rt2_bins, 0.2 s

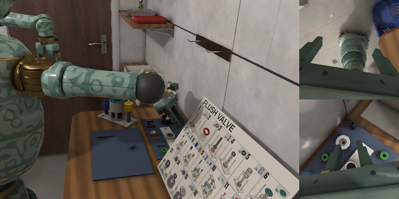R 430 -549 101, 1 -67 -74, -100 -2 1, 32. L 456 161 201, 0 0 -100, 0 -100 0, 110. Base. Camera -426 -845 594, 82 41 -40, 46 -89 3

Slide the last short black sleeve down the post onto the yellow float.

0 123 95 116 123 127 124 180 128 128 128 128 128 128 0 128 128 128
